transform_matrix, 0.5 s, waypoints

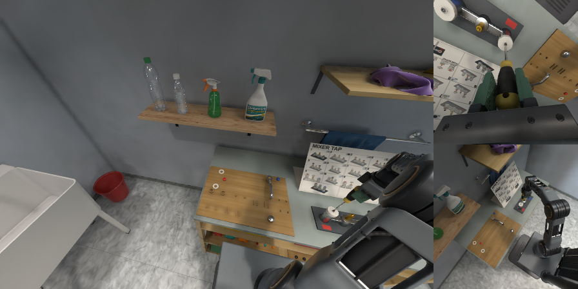R 420 -309 278, 4 5 -100, -66 75 1, 31. Base. Camera 21 185 808, 72 16 -68, 21 -98 0
matrix: -0.753 -0.656 0.044 0.420 -0.655 0.754 0.047 -0.309 -0.065 0.006 -0.998 0.278; gripper: 0.031
base: 0.000 0.000 0.000

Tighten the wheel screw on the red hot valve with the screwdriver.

matrix: -0.887 -0.458 0.051 0.418 -0.457 0.889 0.036 -0.306 -0.062 0.009 -0.998 0.277; gripper: 0.022
